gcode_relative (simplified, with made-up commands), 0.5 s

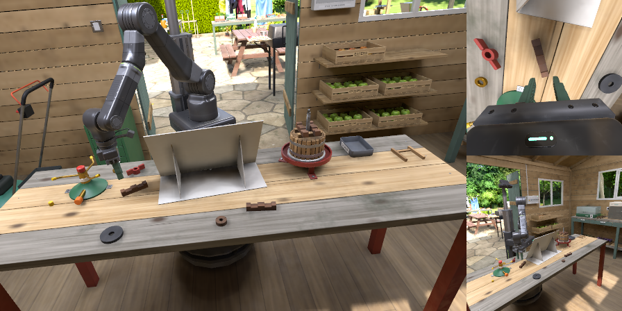R 292 -478 99, 3 6 -100, 99 -12 2, 35. Base. Camera 1309 -538 663, -76 42 -50, 52 85 -7

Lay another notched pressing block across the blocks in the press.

G91 G1 X-0.9 Y-1.6 Z-20.9 A-0.8 B1.2 C8.5 S35.2
